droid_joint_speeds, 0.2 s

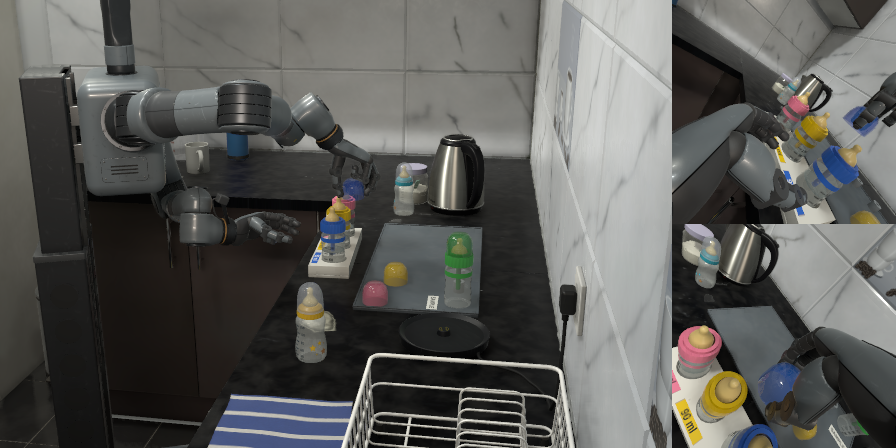R joints 86 72 -92 129 50 -59 83, 553 -100 183, 0 2 -100, 99 13 1, 44, tips 17 17 124, 26 78 125, 6 76 125, -13 42 57. L joints 11 7 -74 113 112 102 -26, 403 -93 87, 90 -34 -26, -36 -93 0, 64, tips 17 -6 124, 27 -87 125, 6 -87 125, -13 -40 67. Torso joints 718. Base. Camera 138 -1927 727, 19 93 -32, 98 -20 -1

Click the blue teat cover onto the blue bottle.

[0.11, 0.45, -0.04, 0.59, 0.03, -0.45, 0.55, 0.69, 0.000, 0.000, 0.000, 0.000, 0.000, 0.000, 0.000, 0.000, 0.000, 0.000, 0.000, 0.000, 0.00, -0.01, 0.01, 0.00, 0.00, 0.00, 0.00, 0.33, 0.000, 0.000, 0.000, 0.000, 0.000, 0.000, 0.000, 0.000, 0.000, 0.000, 0.000, 0.000, -0.002, 0.000, 0.000, 0.00]
